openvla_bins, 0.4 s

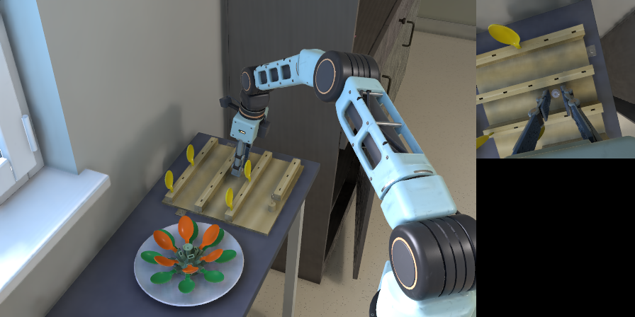R 5 18 1492, -15 73 67, 40 -58 72, 27. Base. Camera 968, 0 -78 -62

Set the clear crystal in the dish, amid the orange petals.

128 128 128 128 128 128 30 128 128 128
